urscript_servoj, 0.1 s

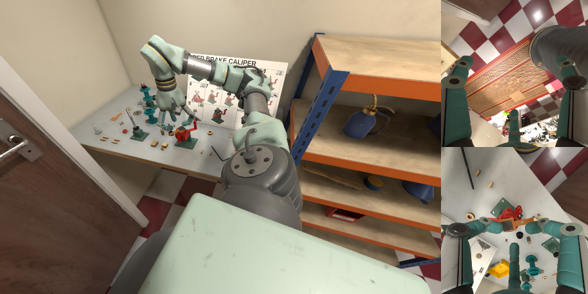R joints 64 77 -46 110 -144 141 136, 384 -474 117, 0 0 -100, 95 32 0, 40, tips 0 -29 132, 24 14 132, -24 14 133. L joints -9 118 28 122 -92 107 -83, 327 356 243, 0 0 -100, 0 -100 0, 142, tips 0 82 147, 71 -41 147, -71 -41 147. Torso joints 316. Base. Head -68 46. Camera 54 -90 503, 26 -64 -73, -93 -37 0
servoj([1.1190, 1.3509, -0.8019, 1.9186, -2.5208, 2.4675, 2.3819]) # right
rq_move(183) # right
set_thumb([0.000, -0.029, 0.132]) # right
set_index([0.024, 0.014, 0.132]) # right
set_middle([-0.024, 0.014, 0.133]) # right
servoj([-0.1658, 2.0535, 0.4857, 2.1356, -1.6063, 1.8652, -1.4482]) # left
rq_move(0) # left
set_thumb([0.000, 0.082, 0.147]) # left
set_index([0.071, -0.041, 0.147]) # left
set_middle([-0.071, -0.041, 0.147]) # left
set_torso([0.316])
set_base([0.000, 0.000, 0.0000])
set_head([-1.1919, 0.8005])

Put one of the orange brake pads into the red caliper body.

servoj([1.2306, 1.3426, -0.9243, 1.9253, -2.4773, 2.4333, 1.8624]) # right
servoj([-0.1647, 2.0546, 0.4863, 2.1338, -1.6053, 1.8664, -1.4496]) # left
set_base([0.000, 0.000, -0.0001])
set_head([-1.1904, 0.8003])
